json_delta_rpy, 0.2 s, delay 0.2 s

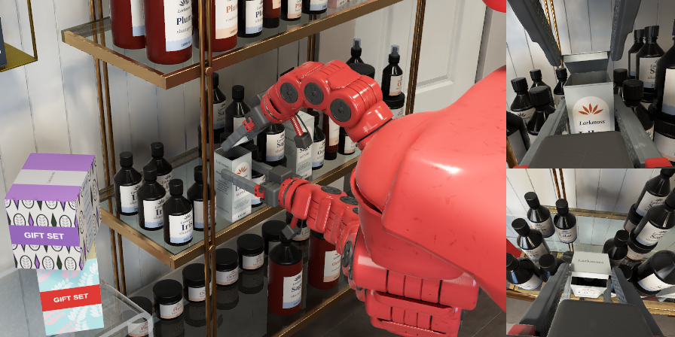R 795 -154 707, 68 5 -73, 7 -100 0, 56. L 796 -154 639, 100 7 -3, 7 -100 0, 55. Camera -330 813 1496, 65 -58 -50, -66 -75 1

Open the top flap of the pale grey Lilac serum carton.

{"right": {"position": {"x": 19.0, "y": 1.4, "z": 2.5}, "rotation": {"roll": 0.0, "pitch": -2.7, "yaw": -0.2}, "grip": 0.68}, "left": {"grip": 0.68}}
